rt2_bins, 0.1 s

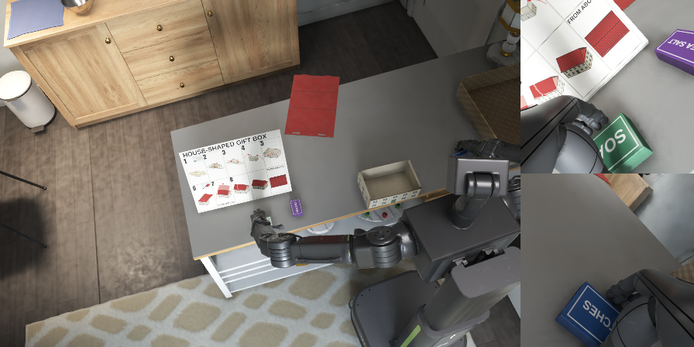R 479 -414 756, 0 0 -100, 100 9 0, 79, tips 13 -7 104, 17 85 105, 3 85 105, -11 85 102, -24 85 87. L 483 496 758, 0 0 -100, -99 11 0, 78, tips 12 6 104, 17 -84 105, 4 -84 105, -11 -84 102, -23 -84 88. Base. Camera -323 552 2518, 51 -6 -86, -30 -95 -12

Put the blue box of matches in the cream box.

0 128 128 128 128 128 128 37 128 128 128 128 128 128 128 128 128 128 128 128 128 128 128 128 128 128 128 128 128 45 128 128 128 128 128 128 128 128 128 128 128 128 128 128 128 128 128 128
